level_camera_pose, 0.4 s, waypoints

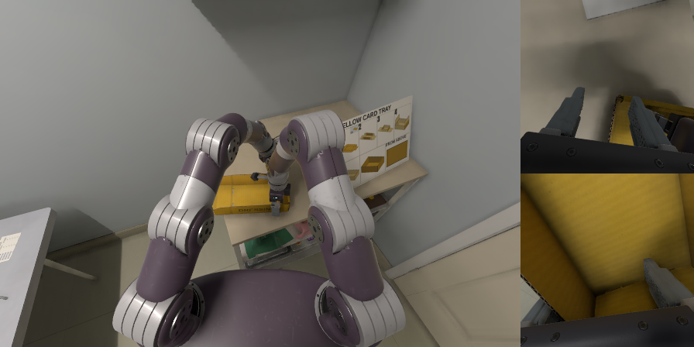R 70 720 422, 6 100 -2, 18 1 98, 94. L 87 637 546, 46 88 13, 8 10 -99, 60. Base. Camera 735, 0 78 62, 100 0 0
R517680356506600498518501598094 L522659386546588513508510401060 B500500500

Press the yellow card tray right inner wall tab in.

R518682355506600494519504598094 L523661386546588512507510401060
